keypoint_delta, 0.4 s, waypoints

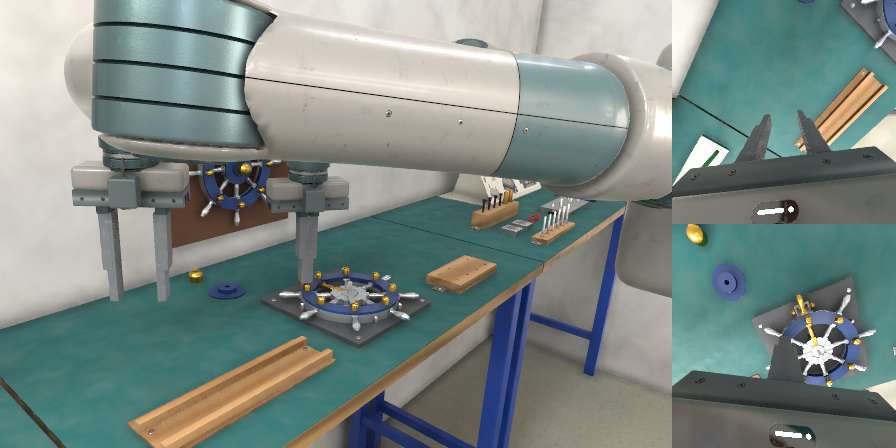R -38 347 838, 0 100 0, 94 0 33, 0. L -244 294 634, 0 100 0, 100 0 8, 48. Base. Camera 1186, 1 29 96, 100 -4 0

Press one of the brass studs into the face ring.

R501512500499499500499499500 L501500500498501500498500500 B500500500
